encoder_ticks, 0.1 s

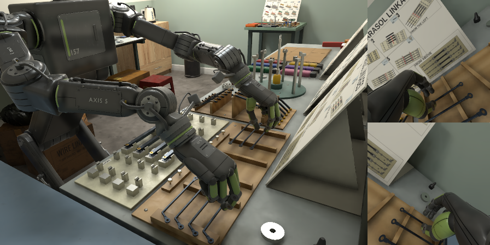R joints 73 24 -72 45 54 -48 26, 732 -232 46, 8 0 -100, 100 1 8, 17, tips 15 31 125, 24 63 126, 6 62 126, -10 40 66, -22 39 60. L joints 67 15 -64 58 33 -61 44, 699 107 47, 9 0 -100, -100 -1 -9, 14, tips 15 -32 124, 24 -61 125, 7 -62 125, -10 -40 66, -22 -39 60. Torso joints 367. Base. Camera 934 -618 420, -52 74 -43, 83 56 -6
2876,2316,1233,2563,2660,1506,2349,17,15,31,125,24,63,126,6,62,126,-10,40,66,-22,39,60,2810,2217,1321,2706,2423,1355,2545,14,15,-32,124,24,-61,125,7,-62,125,-10,-40,66,-22,-39,60,367,0,0,2048

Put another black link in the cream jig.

2876,2316,1234,2561,2660,1506,2348,17,15,31,125,24,63,125,6,62,126,-10,40,65,-21,39,60,2807,2215,1320,2703,2420,1359,2547,14,15,-32,124,24,-62,125,7,-62,125,-10,-40,66,-21,-39,60,367,0,0,2048
